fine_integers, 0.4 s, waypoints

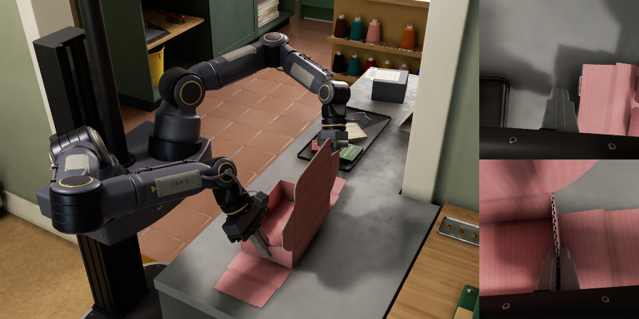R 525 -108 33, 49 9 -86, 2 -100 -9, 2. L 527 262 24, 26 -46 -85, 3 -88 48, 0. Base. Camera 1002 -900 888, -47 69 -55, 84 54 -4
52536,-10774,3261,-29434,14,-7799,213,52728,26216,2445,26218,1308,3350,0,0,0,0

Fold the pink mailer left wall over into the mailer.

52629,-10734,2793,-29462,145,-7798,4,52741,24284,3434,25926,1405,4107,25,9,-16,2
